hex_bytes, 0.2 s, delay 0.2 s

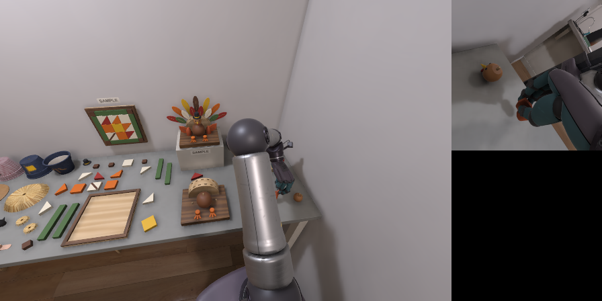R 246 613 459, -10 98 -17, 49 -10 -87, 1, tips 15 38 124, 24 54 125, 6 54 125, -10 41 59, -21 40 53. Base. Head -20 40. Camera 681, 0 64 77, 100 0 0

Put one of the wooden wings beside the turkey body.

800800800800800800FFA800800800800800800800800800800800800800800800800800800800800
